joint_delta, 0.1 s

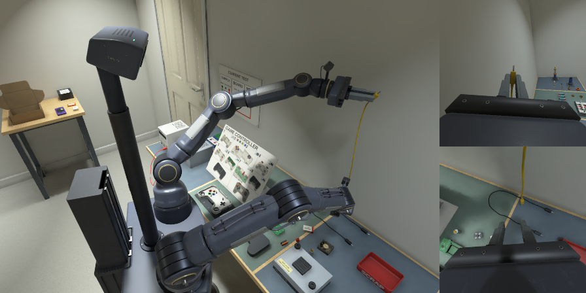R joints -7 64 0 58 12 33 -55, 715 -25 161, 39 46 -80, 76 -65 0, 34. L joints 1 49 45 40 5 29 -71, 749 9 640, 69 -72 1, -68 -66 -32, 11. Torso joints 587. Base. Camera 88 -637 980, 19 81 -56, 97 -24 -2

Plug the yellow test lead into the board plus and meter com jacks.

R501503501498500497499500 L498506517492504484481489 B500500500
